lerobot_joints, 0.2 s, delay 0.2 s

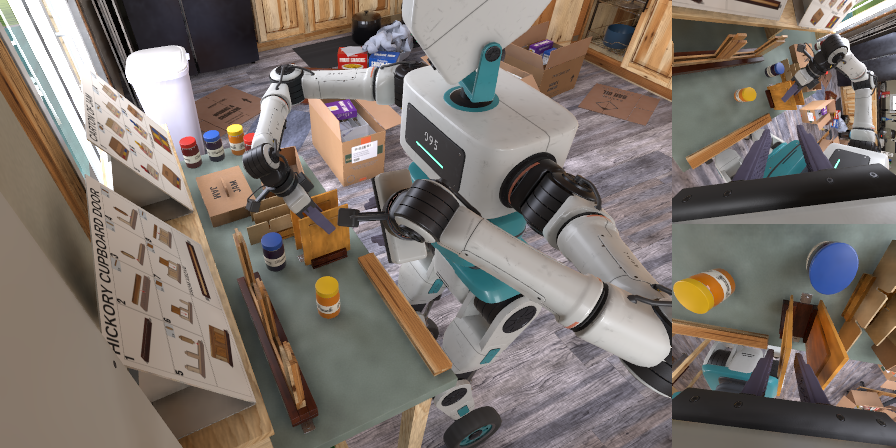R joints 86 39 -92 102 -66 98 -117, 326 -153 928, -50 3 -87, 2 -100 -4, 38. L joints 118 67 -92 120 -38 72 -134, 324 112 1155, -11 -70 -71, -11 -70 71, 48. Torso joints 366. Base. Camera 594 627 1705, -26 -68 -69, -92 39 -4
{"right_j1.pos": 85.9, "right_j2.pos": 38.6, "right_j3.pos": -91.7, "right_j4.pos": 102.2, "right_j5.pos": -66.4, "right_j6.pos": 98.4, "right_j7.pos": -117.2, "right_grip.pos": 29, "left_j1.pos": 117.7, "left_j2.pos": 67.2, "left_j3.pos": -91.7, "left_j4.pos": 120.1, "left_j5.pos": -37.8, "left_j6.pos": 71.6, "left_j7.pos": -134.1, "left_grip.pos": 37, "t1.pos": 366.0, "forward.pos": 0.0, "left.pos": 0.0, "turn_left.pos": 0.0}

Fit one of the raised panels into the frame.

{"right_j1.pos": 85.2, "right_j2.pos": 38.6, "right_j3.pos": -92.0, "right_j4.pos": 102.0, "right_j5.pos": -67.1, "right_j6.pos": 97.8, "right_j7.pos": -117.5, "right_grip.pos": 0, "left_j1.pos": 117.7, "left_j2.pos": 67.2, "left_j3.pos": -91.7, "left_j4.pos": 120.1, "left_j5.pos": -37.7, "left_j6.pos": 71.6, "left_j7.pos": -134.1, "left_grip.pos": 37, "t1.pos": 366.0, "forward.pos": 0.0, "left.pos": 0.0, "turn_left.pos": 0.0}
